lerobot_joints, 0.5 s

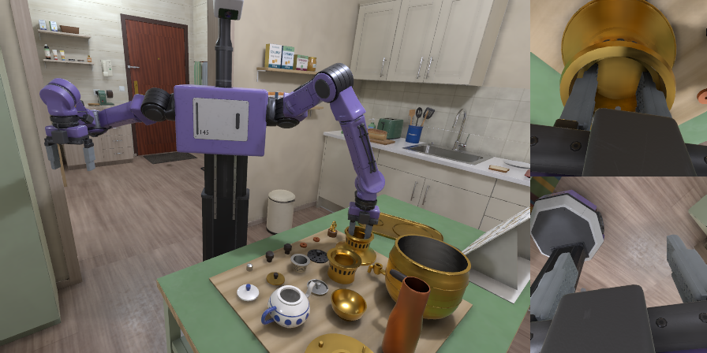R joints 143 115 54 132 -35 -149 83, 320 -430 285, 0 0 -100, 0 -100 0, 94. L joints 121 16 -37 111 73 -30 -105, 328 504 71, 0 0 -100, -29 -96 0, 42. Torso joints 839. Base. Camera 1156 121 578, -94 5 -34, 3 100 6
{"right_j1.pos": 142.6, "right_j2.pos": 115.1, "right_j3.pos": 54.3, "right_j4.pos": 131.7, "right_j5.pos": -34.9, "right_j6.pos": -149.3, "right_j7.pos": 83.3, "right_grip.pos": 100, "left_j1.pos": 120.9, "left_j2.pos": 16.1, "left_j3.pos": -36.7, "left_j4.pos": 111.0, "left_j5.pos": 72.8, "left_j6.pos": -30.0, "left_j7.pos": -105.1, "left_grip.pos": 44, "t1.pos": 839.2, "forward.pos": 0.0, "left.pos": 0.0, "turn_left.pos": 0.0}

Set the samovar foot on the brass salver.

{"right_j1.pos": 142.5, "right_j2.pos": 115.4, "right_j3.pos": 54.5, "right_j4.pos": 131.7, "right_j5.pos": -34.9, "right_j6.pos": -149.5, "right_j7.pos": 83.2, "right_grip.pos": 100, "left_j1.pos": 125.7, "left_j2.pos": 12.8, "left_j3.pos": -42.5, "left_j4.pos": 112.9, "left_j5.pos": 69.6, "left_j6.pos": -36.3, "left_j7.pos": -98.0, "left_grip.pos": 49, "t1.pos": 839.3, "forward.pos": 0.0, "left.pos": 0.0, "turn_left.pos": 0.0}
